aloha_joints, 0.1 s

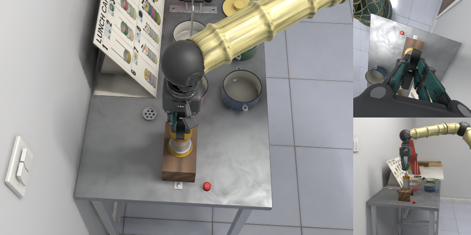R joints 146 37 40 96 -49 -80 122, 738 -267 255, 0 0 -100, 100 6 0, 20. Torso joints 477. Base. Camera 700 206 1157, 5 -47 -88, -99 -12 1
[2.552, 0.651, 0.694, 1.670, -0.856, -1.398, 2.125, 0.17, 0.477, 0.000, 0.000, 0.000]

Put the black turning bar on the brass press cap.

[2.546, 0.653, 0.682, 1.685, -0.863, -1.377, 2.131, 0.00, 0.477, 0.000, 0.000, 0.000]
